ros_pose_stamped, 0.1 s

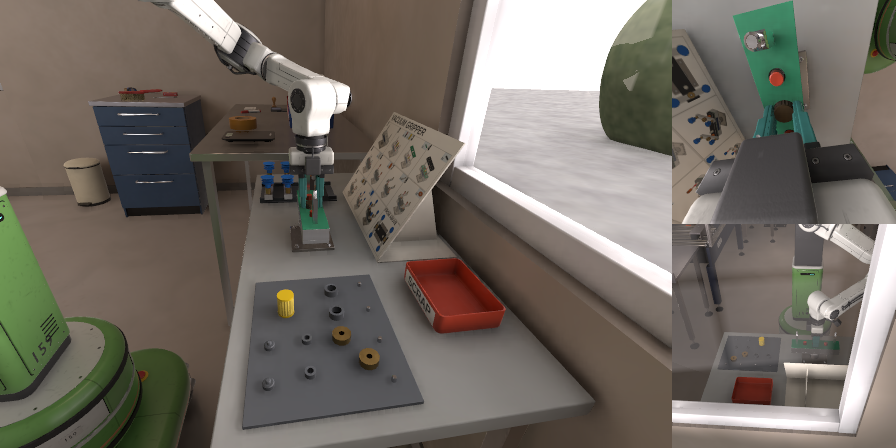R 630 41 102, 0 0 -100, -100 0 0, 26. Base. Camera 564 -649 395, 16 88 -45, 99 -16 3
pose: {position: {x: 0.6299, y: 0.0407, z: 0.1021}, orientation: {x: -0.706, y: 0.708, z: 0.001, w: 0.001}}
gripper: {position: 0.0264}
base: {forward: 0.0000, left: 0.0000, turn_left: 0.000}

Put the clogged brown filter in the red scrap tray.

pose: {position: {x: 0.6301, y: 0.0407, z: 0.1098}, orientation: {x: -0.706, y: 0.708, z: 0.001, w: 0.002}}
gripper: {position: 0.0000}
base: {forward: 0.0001, left: 0.0001, turn_left: 0.000}
